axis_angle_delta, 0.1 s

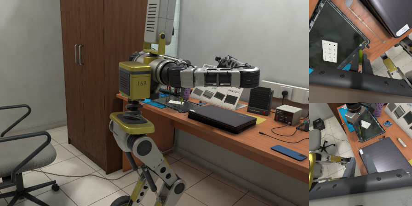R 379 -54 997, 0 71 -71, 100 0 0, 30. L 390 204 864, -1 3 -100, -73 -69 -1, 10. Base. Camera -632 -1185 1320, 48 83 -29, 87 -49 4

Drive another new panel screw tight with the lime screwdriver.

right position: 0.0 0.0 0.0
left position: 0.0 0.1 0.9; rotation: -0.02 -0.09 1.00 2.8; gripper: 0.0
